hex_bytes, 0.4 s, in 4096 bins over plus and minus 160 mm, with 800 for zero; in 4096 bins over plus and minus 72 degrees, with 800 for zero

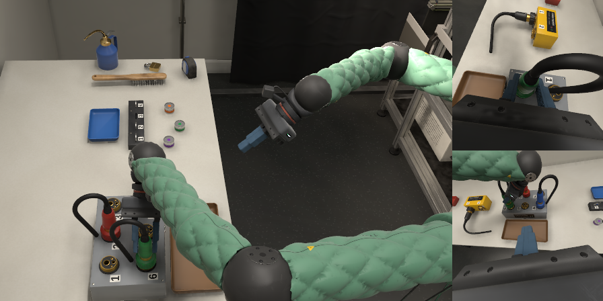R 111 871 885, -72 64 -26, -34 0 94, 0. L -115 1031 688, 3 69 -72, -100 0 -4, 33. Camera 1183, 5 71 70, 100 -8 0

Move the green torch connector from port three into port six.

7FF80880C800800800FFF81480B7D180180F7FDFFF
